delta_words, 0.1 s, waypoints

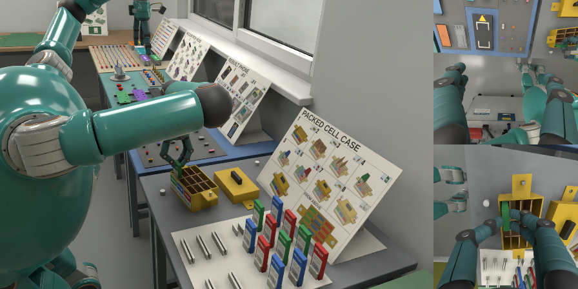R -98 589 993, 4 100 2, 85 -4 53, 6, tips 0 -11 144, 12 12 146, -12 12 146. L -239 291 1266, 1 100 0, 38 -1 -92, 126, tips 0 75 145, 12 -74 147, -12 -74 147. Base. Camera 696, 2 46 89, 100 -5 0

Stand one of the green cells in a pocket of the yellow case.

R left 1 down 15 near 1 tipaway 0 close 6t500522488i500482492m500483492 L right 0 tipaway 0 B500500500
